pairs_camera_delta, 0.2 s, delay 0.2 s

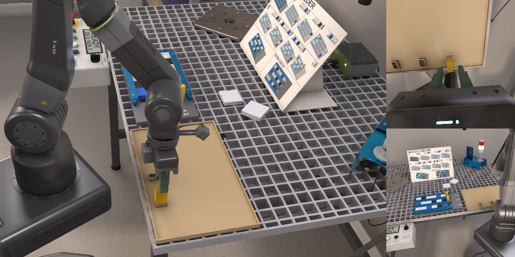R -73 123 1141, -6 77 63, 25 63 -74, 34. Camera 1771, 6 -77 -63

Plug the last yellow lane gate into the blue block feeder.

position x=+0 y=-1 z=+1 rotation rx=-0.1 ry=+0.0 rz=+0.0
